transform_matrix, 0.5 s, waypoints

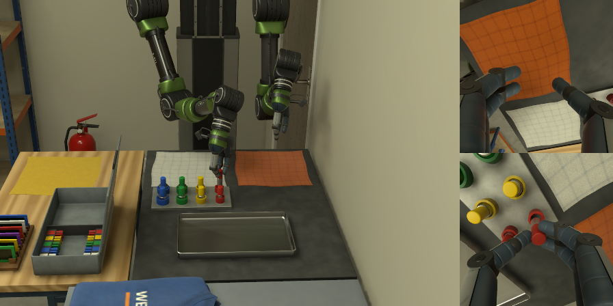R 577 22 908, -4 2 -100, -89 46 5, 7, tips 0 -13 144, 12 11 146, -12 11 146. L 443 225 984, 0 0 -100, 93 -38 0, 40, tips 0 29 146, 12 -28 147, -12 -28 147. Base. Camera 2279 -64 1868, -88 6 -46, 6 100 2
right matrix: -0.459 -0.887 -0.045 0.577 -0.888 0.458 0.019 0.022 0.003 0.049 -0.999 0.908; gripper: 0.007; thumb: 0.000 -0.013 0.144; index: 0.012 0.011 0.146; middle: -0.012 0.011 0.146
left matrix: 0.377 0.926 0.001 0.443 0.926 -0.377 0.002 0.225 0.002 0.001 -1.000 0.984; gripper: 0.040; thumb: 0.000 0.029 0.146; index: 0.012 -0.028 0.147; middle: -0.012 -0.028 0.147
base: 0.000 0.000 0.000

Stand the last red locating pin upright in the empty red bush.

right matrix: -0.459 -0.888 -0.045 0.577 -0.889 0.458 0.019 0.020 0.003 0.048 -0.999 0.898; gripper: 0.000; thumb: 0.000 0.000 0.139; index: 0.012 0.000 0.142; middle: -0.012 0.001 0.142
left matrix: 0.380 0.925 0.003 0.443 0.925 -0.380 0.003 0.224 0.004 0.001 -1.000 0.984; gripper: 0.039; thumb: 0.000 0.028 0.146
base: 0.000 0.000 0.001
